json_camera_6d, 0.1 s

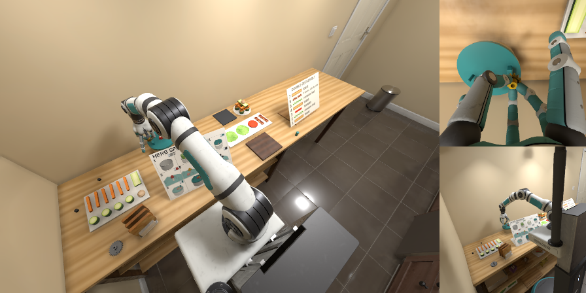R -435 -55 949, -5 55 83, -94 -32 15, 12, tips 0 -15 145, 93 -30 144, 8 11 146, -7 11 146, -96 -31 142. Base. Camera 1740, 0 -62 -79
{"arm": {"position": [-0.435, -0.055, 0.949], "rotation": [-0.346, 0.770, -0.536, -0.937, -0.317, 0.150], "gripper": 0.012, "thumb": [0.000, -0.015, 0.145], "index": [0.093, -0.030, 0.144], "middle": [0.008, 0.011, 0.146], "ring": [-0.007, 0.011, 0.146], "little": [-0.096, -0.031, 0.142]}, "base": [0.000, 0.000, 0.000]}

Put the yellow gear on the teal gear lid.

{"arm": {"position": [-0.420, -0.101, 0.978], "rotation": [-0.352, 0.768, -0.535, -0.934, -0.321, 0.155], "gripper": 0.000, "thumb": [0.000, -0.008, 0.142], "index": [0.093, -0.030, 0.144], "middle": [0.005, 0.007, 0.143], "ring": [-0.004, 0.006, 0.143], "little": [-0.096, -0.031, 0.142]}, "base": [0.000, 0.000, 0.000]}
